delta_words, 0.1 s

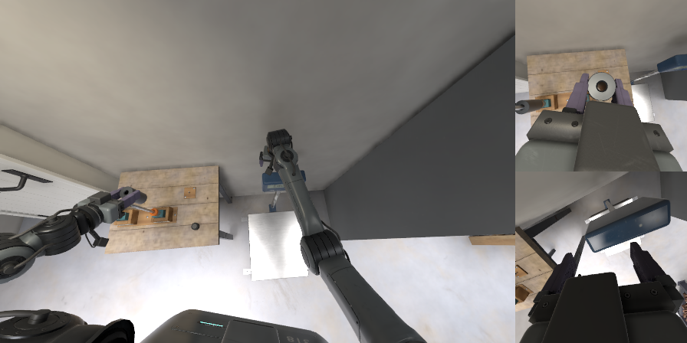R 71 764 330, 0 100 0, 99 0 -15, 94. L -424 600 155, 14 75 65, 98 -1 -20, 41. Base. Camera 967, 0 93 36, 100 0 0

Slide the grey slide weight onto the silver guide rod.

R right 0 L left 35 up 16 near 13 tipaway 0 close 40 B500500500
